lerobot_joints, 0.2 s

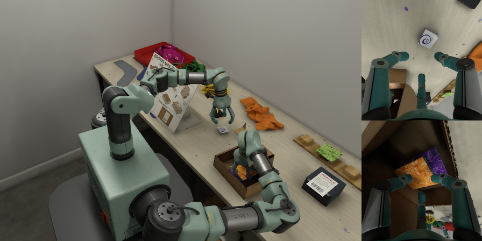R joints 75 20 -76 98 -146 103 103, 557 -5 67, 25 21 -95, -50 86 6, 46, tips 0 -31 146, 27 15 147, -27 15 147. L joints 91 38 -88 70 -117 96 48, 651 260 113, 15 -15 -98, 71 71 0, 61, tips 0 38 146, 33 -19 147, -33 -19 147. Torso joints 331. Base. Camera -115 -545 984, 41 65 -63, 86 -51 3
{"right_j1.pos": 75.3, "right_j2.pos": 19.6, "right_j3.pos": -75.8, "right_j4.pos": 97.8, "right_j5.pos": -146.3, "right_j6.pos": 102.6, "right_j7.pos": 102.9, "right_grip.pos": 32, "right_thumb_x.pos": 0.0, "right_thumb_y.pos": -31.4, "right_thumb_z.pos": 146.4, "right_index_x.pos": 26.7, "right_index_y.pos": 15.4, "right_index_z.pos": 146.6, "right_middle_x.pos": -26.6, "right_middle_y.pos": 15.3, "right_middle_z.pos": 146.5, "left_j1.pos": 91.0, "left_j2.pos": 37.8, "left_j3.pos": -88.3, "left_j4.pos": 70.0, "left_j5.pos": -116.8, "left_j6.pos": 95.5, "left_j7.pos": 48.2, "left_grip.pos": 43, "left_thumb_x.pos": 0.0, "left_thumb_y.pos": 38.5, "left_thumb_z.pos": 146.5, "left_index_x.pos": 33.5, "left_index_y.pos": -19.2, "left_index_z.pos": 146.6, "left_middle_x.pos": -33.2, "left_middle_y.pos": -19.3, "left_middle_z.pos": 146.8, "t1.pos": 330.7, "forward.pos": 0.0, "left.pos": 0.0, "turn_left.pos": 0.0}

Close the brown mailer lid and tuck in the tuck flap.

{"right_j1.pos": 73.8, "right_j2.pos": 18.3, "right_j3.pos": -75.4, "right_j4.pos": 91.1, "right_j5.pos": -141.4, "right_j6.pos": 101.9, "right_j7.pos": 98.0, "right_grip.pos": 33, "right_thumb_x.pos": 0.0, "right_thumb_y.pos": -31.5, "right_thumb_z.pos": 146.4, "right_index_x.pos": 27.0, "right_index_y.pos": 15.7, "right_index_z.pos": 146.7, "right_middle_x.pos": -26.9, "right_middle_y.pos": 15.4, "right_middle_z.pos": 146.6, "left_j1.pos": 91.0, "left_j2.pos": 37.7, "left_j3.pos": -88.3, "left_j4.pos": 69.8, "left_j5.pos": -116.8, "left_j6.pos": 95.5, "left_j7.pos": 48.1, "left_grip.pos": 43, "left_thumb_x.pos": 0.0, "left_thumb_y.pos": 38.1, "left_thumb_z.pos": 147.2, "left_index_x.pos": 32.9, "left_index_y.pos": -19.6, "left_index_z.pos": 146.9, "left_middle_x.pos": -33.8, "left_middle_y.pos": -19.4, "left_middle_z.pos": 146.6, "t1.pos": 330.7, "forward.pos": 0.0, "left.pos": 0.0, "turn_left.pos": 0.0}
